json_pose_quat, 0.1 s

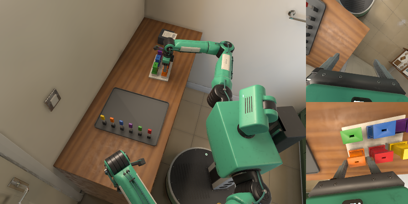R 290 -667 931, 0 0 -100, -34 -94 0, 61. L 617 118 1093, 0 0 -100, 0 100 0, 110. Base. Camera 558 349 2052, -11 -54 -84, -99 11 6
{"right": {"position": [0.290, -0.667, 0.931], "rotation": [0.002, -0.985, 0.173, 0.003], "gripper": 0.061}, "left": {"position": [0.617, 0.118, 1.093], "rotation": [0.001, 0.000, -1.000, -0.001], "gripper": 0.110}, "base": [0.000, 0.000, 0.000]}

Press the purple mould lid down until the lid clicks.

{"right": {"position": [0.291, -0.675, 0.956]}, "left": {"position": [0.617, 0.117, 1.092], "rotation": [0.001, 0.000, -1.000, 0.000]}}
